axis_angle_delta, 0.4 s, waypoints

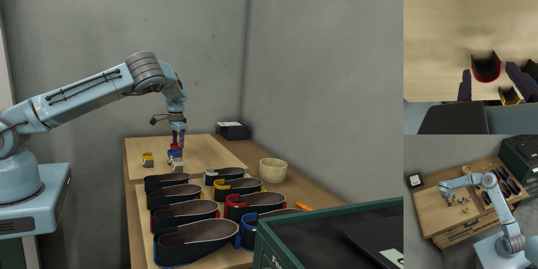R 583 264 67, 0 -1 -100, 18 -98 1, 59. Camera 357 -820 416, 29 92 -28, 96 -29 3

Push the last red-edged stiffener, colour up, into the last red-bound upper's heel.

position: 0.0 -0.2 0.0; rotation: 0.08 -0.88 -0.47 0.1
